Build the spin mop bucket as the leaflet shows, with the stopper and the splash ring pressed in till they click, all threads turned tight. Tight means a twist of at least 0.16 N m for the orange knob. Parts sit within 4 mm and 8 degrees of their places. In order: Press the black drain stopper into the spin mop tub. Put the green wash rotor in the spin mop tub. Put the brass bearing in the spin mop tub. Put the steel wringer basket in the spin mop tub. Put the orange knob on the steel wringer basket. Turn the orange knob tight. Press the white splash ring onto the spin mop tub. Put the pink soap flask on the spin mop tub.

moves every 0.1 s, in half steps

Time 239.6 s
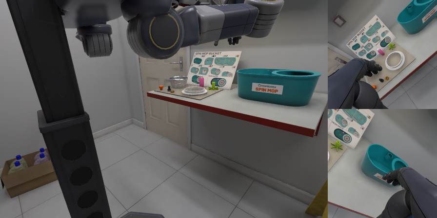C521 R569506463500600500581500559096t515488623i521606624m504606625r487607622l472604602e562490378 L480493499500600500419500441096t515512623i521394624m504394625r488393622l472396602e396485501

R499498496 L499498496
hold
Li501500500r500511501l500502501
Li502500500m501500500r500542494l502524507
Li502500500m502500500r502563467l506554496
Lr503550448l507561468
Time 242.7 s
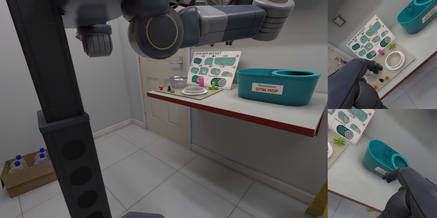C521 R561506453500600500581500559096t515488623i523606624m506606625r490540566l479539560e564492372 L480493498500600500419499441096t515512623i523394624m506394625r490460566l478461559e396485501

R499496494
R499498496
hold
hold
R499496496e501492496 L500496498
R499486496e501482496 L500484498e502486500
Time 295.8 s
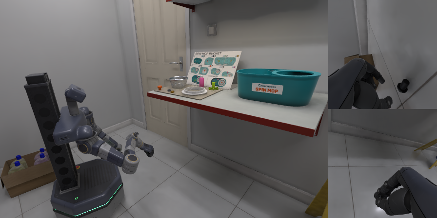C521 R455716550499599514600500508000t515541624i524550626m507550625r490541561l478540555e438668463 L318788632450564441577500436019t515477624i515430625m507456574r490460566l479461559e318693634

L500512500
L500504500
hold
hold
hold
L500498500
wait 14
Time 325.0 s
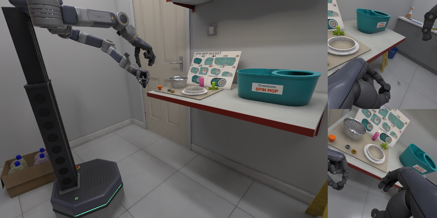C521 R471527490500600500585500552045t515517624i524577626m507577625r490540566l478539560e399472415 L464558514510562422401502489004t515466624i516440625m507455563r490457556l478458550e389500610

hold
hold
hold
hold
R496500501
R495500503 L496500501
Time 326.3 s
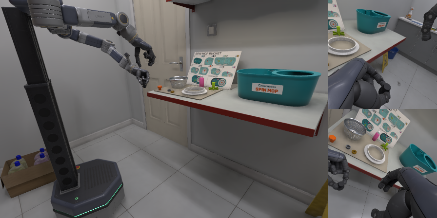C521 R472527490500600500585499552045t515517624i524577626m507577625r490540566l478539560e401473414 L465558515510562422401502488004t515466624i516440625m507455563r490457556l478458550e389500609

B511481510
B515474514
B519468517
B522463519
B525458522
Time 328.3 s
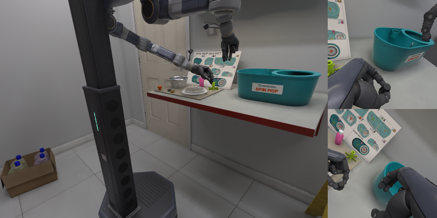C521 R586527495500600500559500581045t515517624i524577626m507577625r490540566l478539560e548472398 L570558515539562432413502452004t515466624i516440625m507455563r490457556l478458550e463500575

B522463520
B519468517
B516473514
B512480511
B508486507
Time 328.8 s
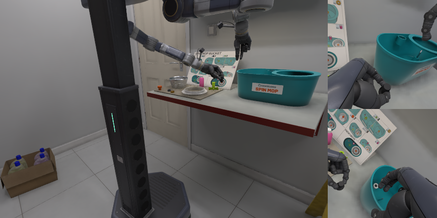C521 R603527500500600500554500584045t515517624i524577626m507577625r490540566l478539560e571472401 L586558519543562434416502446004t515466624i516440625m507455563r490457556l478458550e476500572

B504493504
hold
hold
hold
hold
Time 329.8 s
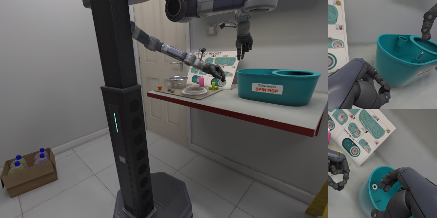C521 R604527501500600501553500585045t515517624i524577626m507577625r490540566l478539560e573473402 L587558520543562435416502446004t515466624i516440625m507455563r490457556l478458550e477500572

hold
L499526494500490500500
L500554486500480500500
L497570481500474498500
L496570485500474498500e469602422
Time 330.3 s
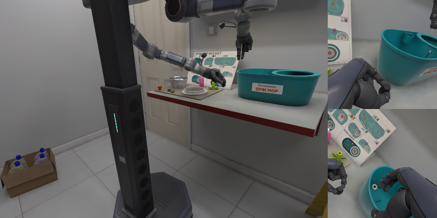C521 R604527501500600500553500585045t515517624i524577626m507577625r490540566l478539560e573472402 L588567518551562440423502436004t515466624i516440625m507455563r490457556l478458550e473516563

L493562491500480500500e481570434
L495550495500488500500e488544449
L496540497498494500500e494528462
L498530500e498516473
L498522500e501510482
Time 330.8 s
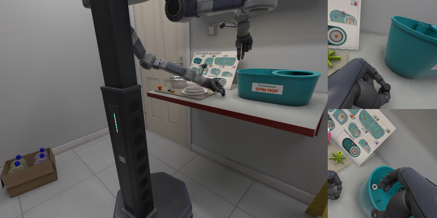C521 R604527501500600500553500585045t515517624i524577626m507577625r490540566l478539560e573472402 L588581517557561445430501429004t515466624i516440625m507455563r490457556l478458550e469528550

L496514499e500508486
L496506499e501504492
Lt500487496e503500496
hold
hold
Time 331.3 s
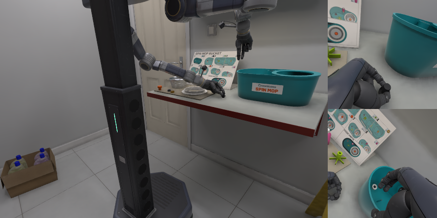C521 R604527501500600501553500585045t515517624i524577626m507577625r490540566l478539560e573472402 L588583517557561445430501429004t515466624i516440625m507455563r490457556l478458550e469529549

Lt500494498i501507498
Lt501500500i500501500
Lt500502500i500499500
Lt500502500i500497500
Lt500503500i500496500
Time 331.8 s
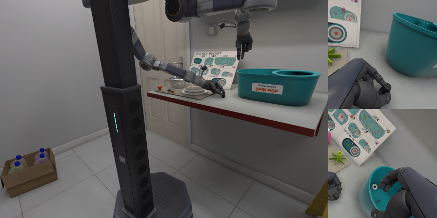C521 R604527501500600500553500585045t515517624i524577626m507577625r490540566l478539560e573472402 L588583517557561445430501428007t516469624i516438625m507455563r490457556l478458550e469529548

Lt500508500i500492500m500500502r500501502l500501501
Lt500508500i500493500m500503504r500500504l501503503
Lm499500506r500501505l501503504
Li499498500m499500506r500503505l501501506
Lm500500506r500503504l500500505
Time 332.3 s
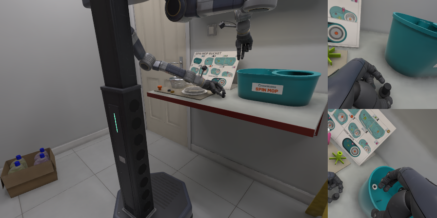C521 R604527501500600500553500585045t515517624i524577626m507577625r490540566l478539560e573472402 L588583517557561445430501428019t515477624i515430625m506456569r490459561l479461555e469529548

Li500499500m500501504r500502503l500500503
Lm500500503r500500502l500500502
Lr500500502
Lm500500501
Lr500500501l501500501
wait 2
L496496499
hold
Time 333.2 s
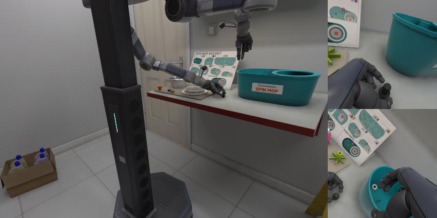C521 R604527501500600500553500585045t515517624i524577626m507577625r490540566l478539560e573472402 L588583516557561445430501429020t515477624i515429625m506457574r490460566l479461560e469529549

hold
hold
L498464502502498498500
R494502501500502500500 L493430507502498500500e503468551
R482518513502510502500 L473424530505494505500e492458572
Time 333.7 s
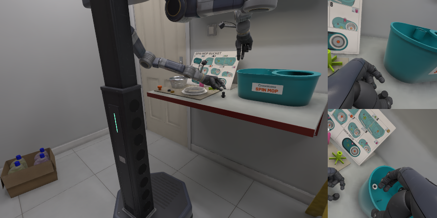C521 R604528501500600501555500584045t515517624i524577626m507577625r490540566l478539560e573473402 L587573518558562447431502427020t515477624i515429625m506457574r490460566l479461560e469526554

R469536527504520503500 L450436552509492510500e473460575
R459550538503528505500 L438444565510490514500e460462568
R454558543503532505500 L433452572510488514500e457464562
R454560541503534505500 L433456572512488514500e456462555
R457562537505534505500 L435456572511488516500e459460552
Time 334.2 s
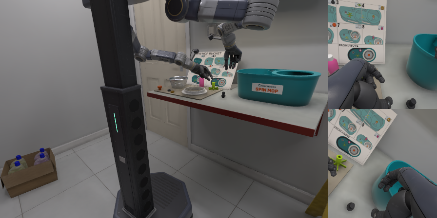C521 R593543512496600505575500566045t515517624i524577626m507577625r490540566l478539560e579485411 L570560537555574460439502420020t515477624i515429625m506457574r490460566l479461560e458517571

R467568527506536503500 L435454572509488516500e459456548
R477574516506536503500 L435454572509488516500e458454546
R486576508506532503500 L435452572509488516500e458452542
R494576501506530503500 L435454572509488516500e457450537
R498562498506524501500 L435454574509486516500e458448533
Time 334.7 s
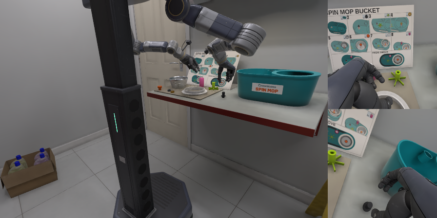C521 R589563516494599511592501540045t515517624i524577626m507577625r490540566l478539560e576505420 L553548557547584473449501414020t515477624i515429625m506457574r490460566l479461560e446505583

R498542498504516501500 L437454574509486516500e458448529
R498520498502508500500 L437454574509488516500e457448525
R498506500500504500500 L437452574509488516500e456446521
L437454572508486515500e457446517
L439454573507486517500e459444515
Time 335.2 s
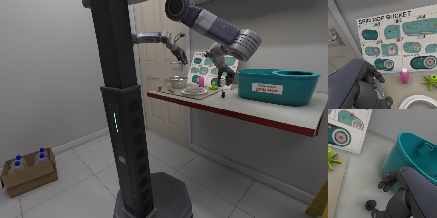C521 R589568516495599513594500534045t515517624i524577626m507577625r490540566l478539560e573510421 L535536578536592486460501408020t515477624i515429625m506457574r490460566l479461560e434490589

R498498498 L437456574507488517500e460448509
L437454572505488517500e461450505
L437456572505488517500e459448503
L437456572507488517500
L437456572505486517500
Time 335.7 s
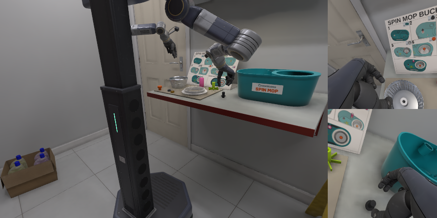C521 R589568515495599513594500534045t515517624i524577626m507577625r490540566l478539560e573510421 L518525598522597494471501404020t515477624i515429625m506457574r490460566l479461560e422477591

L439456573505486517500e468456497
Re501500504 L439456573505488517500e472454495
L439456573505488517500e475460494
Re498504502 L439458571503488517500e483462493
L444460566503488517500
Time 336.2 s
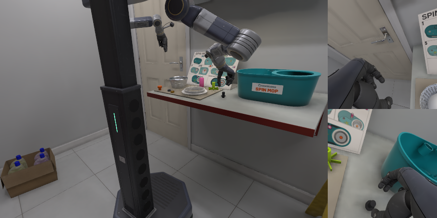C521 R589568515495599513594500534045t515517624i524577626m507577625r490540566l478539560e572510421 L501513619506600499482500402020t515477624i515429625m506457574r490460566l479461560e414465589

L455468551502490513500
L468476535503494509500
L483488517501496506500
hold
hold
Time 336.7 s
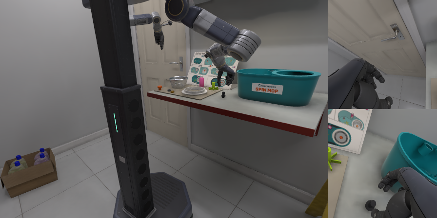C521 R589568516495599513594500534045t515517624i524577626m507577625r490540566l478539560e572510420 L495509626500600500487500401020t515477624i515429625m506457574r490460566l479461560e413462588

hold
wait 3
L499500496
hold
hold
hold
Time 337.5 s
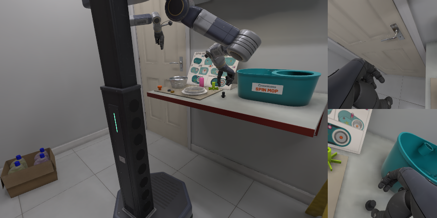C521 R589568516495599513594500534045t515517624i524577626m507577625r490540566l478539560e572510420 L495509625500600500487500401020t515477624i515429625m506457574r490460566l479461560e413462588

R500522498t500505500i500495500m500495500
R503544496
R503552496i500495500m500494500
R503550496t500499500i500499500m500499500
R500540498500500498500t500504499i500497499m500497499l500500499
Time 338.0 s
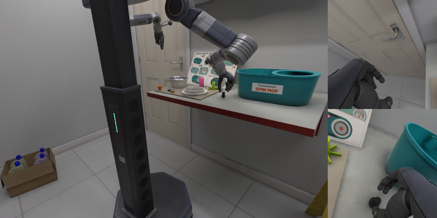C521 R590578515495599513594500534036t515521624i523571626m507571626r490540566l478539560e569514421 L495509625500600500487500401020t515477624i515429625m506457574r490460566l479461560e413462588

R498530498t500502500i500499500m500499500l501500500e497508506
R498516498t500502500i500498500m500498500
Rt500507499i500496499m500496499r500501498l500501498
Rt500501500i500499500m500499500r499500500l500501500
Rt500499500i500502500m500501500r500500501l500500501
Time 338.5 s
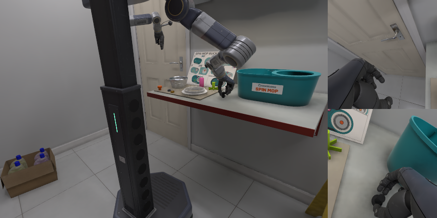C521 R590582515496599513594500534027t515526623i524568625m507568625r490540565l479540559e569515421 L495509625500600500487500401020t515477624i515429625m506457574r490460566l479461560e413462588

Rt500500501i500498501m500497501
Rt500502501
Rt500503501i500496500m500495500
Rt500504500i500494500m500494500
Rt500505500m500494500
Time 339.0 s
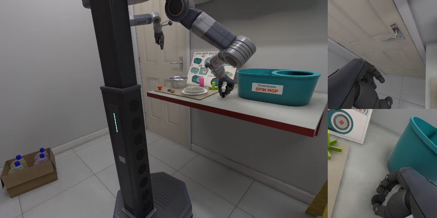C521 R590582515496599513594500534019t515528625i524563626m507562626r490540566l479539560e569515421 L495509625500600500487500401020t515477624i515429625m506457574r490460566l479461560e413462588

Rt500505500i500495500m500495500
Rt500505500i500494500m500494500
Rt500505500i500494500m500494500
Rt499500500i500494500m500499500
Rt500505498i500498499m500497498
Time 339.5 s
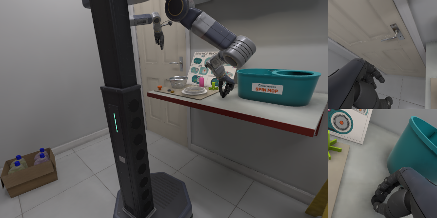C521 R590582515496599513594500534012t515530625i524557626m507557626r490540566l479539560e569515421 L495509625500600500487500401020t515477624i515429625m506457574r490460566l479461560e413462588

Rt501512496i499497498m499495497r500500498l500500498
Rt502516495i499496498m499494497r500500497
Rt501512497l501500497
Ri499495498r500500497
Rr500500497l501501497
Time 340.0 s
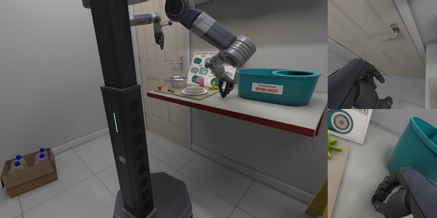C521 R590582515496599513594500534009t516533624i524557626m506557626r490540562l479539557e569515421 L495509625500600500487500401020t515477624i515429625m506457574r490460566l479461560e413462588

Rr500500497
hold
R498494498r500500497l500500498
R498466498500502500500
R500432498500504500500
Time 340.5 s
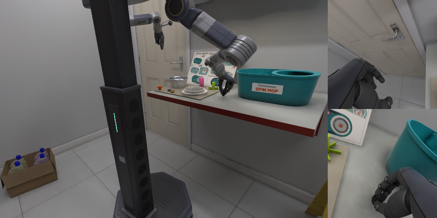C521 R590577515496599513594500533009t516533624i524557625m506557626r491540559l479540553e569515421 L495509625500600500487500401020t515477624i515429625m506457574r490460566l479461560e413462588

R500408498500506500500r499501498l500501498e522474500
R498398500500506500500e528468505
R498394500500506500500e527468509
R500394500500508500500t501513496i498494498m500494497r500501499l500501499e528468515
R512396502500508502500t501514496i498493498m500493497r500502499e531466520
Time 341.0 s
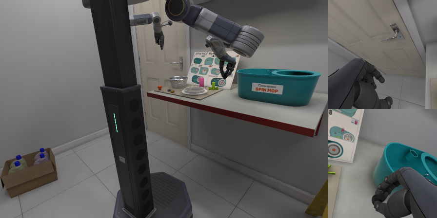C521 R590549515497599513596500527009t516533624i524557625m506557625r490541556l478542551e576507422 L495509625500600500487500401020t515477624i515429625m506457574r490460566l479461560e413462588

R530402505500508502500t501515495e532462524
R557422512500508500500i499492497e532458526
R578444517500510500500
R594466520502508500500t500512496i499493497m500494497
R600482519502508500500t500510497i499495498
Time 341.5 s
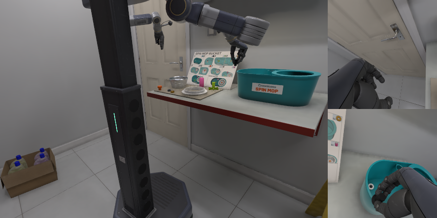C521 R610533520496599514598501519009t515533624i524557625m506557626r490543556l478542551e583497428 L495509625500600500487500401020t515477624i515429625m506457574r490460566l479461560e413462588

R602490519500508498500e519476532
R602492519500508498500t500513496i498494498e520472536
R598496519500508498500t501514496i498493498m499493497 L498498500
R586506517500506498500
R557522510500506498500
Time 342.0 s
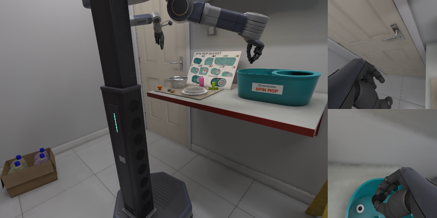C521 R635533525497599514599501513009t515534624i524557626m506557625r490543556l478542551e587492438 L495509625500600500487500401020t515477624i515429625m506457574r490460566l479461560e413462588

R528534503t501514495
R508526499t500512496m500494497
R500508498500502498500t500510497i499494498m500495498
R496500497
hold
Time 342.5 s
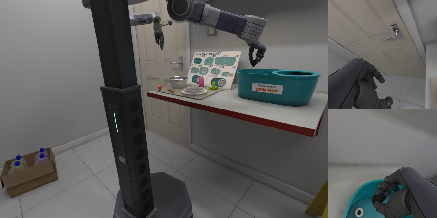C521 R638537526498599514599500511009t515533624i524557626m506557626r490543556l478542551e587494440 L495509625500600500487500401020t515477624i515429625m506457574r490460566l479461560e413462588

R496504499
R496526497
R496554497500500498500e493520503
R496574497e489528504
R496586497e486536508
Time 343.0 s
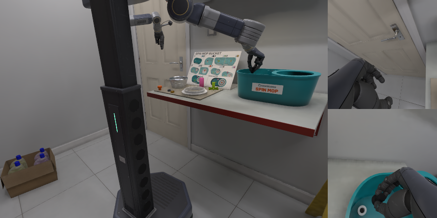C521 R637550525499599514599500511009t515533624i524557626m506557626r490543556l478542551e585498440 L495509625500600500487500401020t515477624i515429625m506457574r490460566l479461560e413462588

R498590498500500500500e484538511
R498586498e484536513
R498572498e485530514
R498558498e490524512
R498532498
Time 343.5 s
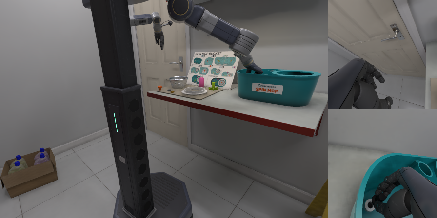C521 R637571525499599514599500511009t515533624i524557626m506557626r490543556l478542551e581507442 L495509625500600500487500401020t515477624i515429625m506457574r490460566l479461560e413462588

hold
hold
hold
hold
R500520498
R500538498
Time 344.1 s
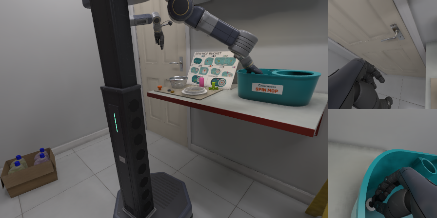C521 R637574525499599514599500511009t515533624i524557626m506557626r490543556l478542551e581509443 L495509625500600500487500401020t515477624i515429625m506457574r490460566l479461560e413462588

R498538498
R498526500
R498514498
hold
hold
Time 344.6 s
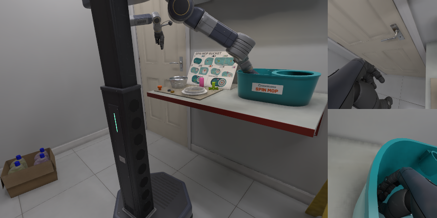C521 R637579525499599514599500511009t515533624i524557626m506557626r490543556l478542551e579511444 L495509625500600500487500401020t515477624i515429625m506457574r490460566l479461560e413462588

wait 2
Rt501513496i498493497m500494497
R498504500t502520493i497489495m500490495r500500501l500500501
R498510500t502524490i497487494m499488494
R498512498t502525490i498487495r500501500
R500512498i498488495l500500499
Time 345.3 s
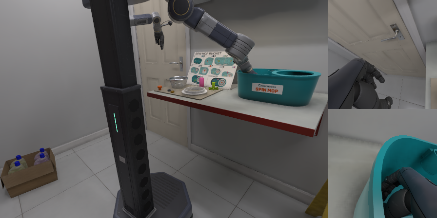C521 R637581525499599514599499511008t515534624i524556625m506556625r490543557l478542552e579512445 L495509625500600500487500401020t515477624i515429625m506457574r490460566l479461560e413462588

R498516498t502526490i497487495m500488494
R498520498t503529487i497486494m500487493
R498524498t503532485i497484493m499485492
R498524498t503534484
R499524496t504534484m500485492
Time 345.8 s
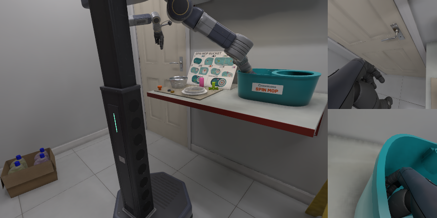C521 R637581526500599514599499511005t515535624i524555625m502553623r490543556l478542551e578513445 L495509625500600500487500401020t515477624i515429625m506457574r490460566l479461560e413462588

Rm503488494
hold
hold
R500512500500500502500t501525489i496488495m500490495 L504500499
R500504500t500509498i498496499m500497499
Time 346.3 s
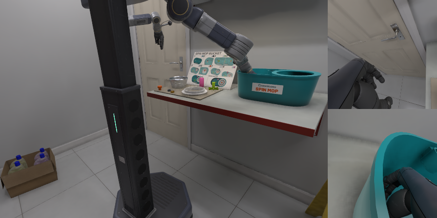C521 R637581525500599513599499511005t518535623i526557625m505553623r490543556l478542551e579512445 L495509625500600500487500401020t515477624i515429625m506457574r490460566l479461560e413462588

R500502500t500499500i500501500m500501500
R500496500t500498500i500502500m500502500
R498466500500494502500t500497500i500503500m500504500
R498430500496488499500t500496500i500504500m500504500e519466485
R498400500494484499500t499488500i499512499m500515500r500498504l501498504e527452484
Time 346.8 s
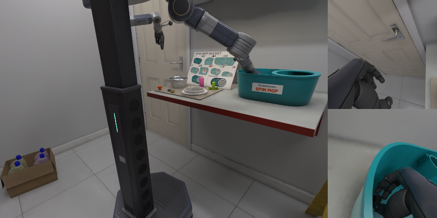C521 R638574526499599512599500515013t518531624i526561625m505557624r490543556l478542551e580509443 L496509625500600500487500401020t515477624i515429625m506457574r490460566l479461560e413462588

R498390500492482501500t498481500i499519500m501523501r500499504l500499503e527446486
R500386502492480501500t498485500m501519501r500499504l501498505e526444490
R497390506492478499500i498509500r500500504l500500503e525442496
R481400517492476499500l500500503e522446504
R460414532490474498500l500500502e518454515
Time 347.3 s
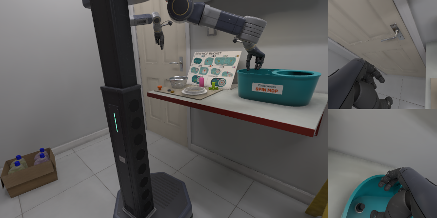C521 R636545527498600504594500534052t516513624i524580625m506580625r490542563l478540557e587494440 L495509625500600500487500401020t515477624i515429625m506457574r490460566l479461560e413462588

R435454548490472496500r500500502e513472531
R419494559490474496500l501500501e507492542
R412522564492478497500r500499501l501500501e501508551
R414532564495480495500r500499501e499510555
R414536563495480495500l500499501
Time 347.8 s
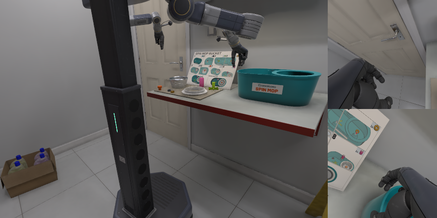C521 R616543543502600496584501555052t515513624i524580625m506580625r490541565l479540559e589492450 L495509625500600500487500401020t515477624i515429625m506457574r490460566l479461560e413462588

R414536563494480497500r500499501
R415534561494482497500e489514567
R415536561495482495500e486510569
R419538557495482493500e482512568
R428542551495482495500e479514561
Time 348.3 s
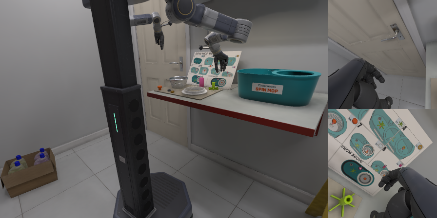C521 R593553560508599491573501569052t515513624i524580625m506580625r490540566l478539559e585496468 L495509625500600500487500401020t515477624i515429625m506457574r490460566l479461560e413462588

R454544533496484497500
R478542512498488498500
R492526501500494498500
hold
hold
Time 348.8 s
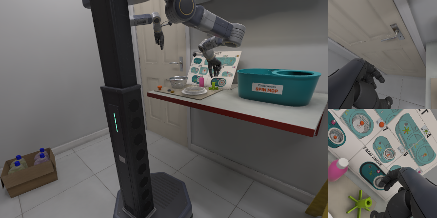C521 R587562564511599489566501575052t515513624i524580625m506580625r490540566l478539559e582499473 L495509625500600500487500401020t515477624i515429625m506457574r490460566l479461560e413462588

hold
hold
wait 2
R503498496
hold
hold
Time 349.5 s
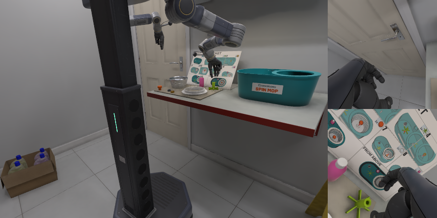C521 R587562564511599490566501575052t515513624i524580625m506580625r490540566l478539559e583499473 L495509625500600500487500401020t515477624i515429625m506457574r490460566l479461560e413462588

hold
R495522495t500505500i500495500m500496500
R493544493500500498500
R495552493t500505500i500495500m500496500e489520504
R499548496t500504500i500495500m500496500
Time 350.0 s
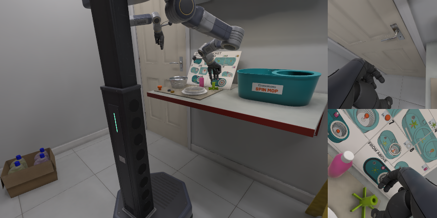C521 R587569564511599489566500575043t516517624i524575625m506576625r490540566l478539559e581502473 L495509625500600500487500401020t515477624i515429625m506457574r490460566l479461560e413462588

R498540498m500496500
R498528498t499503500i500496500m500496500
R498514498t499503500i500496500m500496500
Rt500503500i500496500m500496500
Rt500503500i500496500m500496500
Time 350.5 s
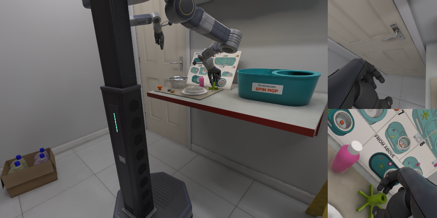C521 R587576564511599490566500575032t515522624i524568625m506570625r490540566l478539559e579505473 L495509625500600500487500401020t515477624i515429625m506457574r490460566l479461560e413462588

Rt500503500i500496500m500496500
Rt500504500i500496500m500496500
Ri500496500m501496500
Rt500504500i500496500m501496500
Rt500504500i500495500m500496500
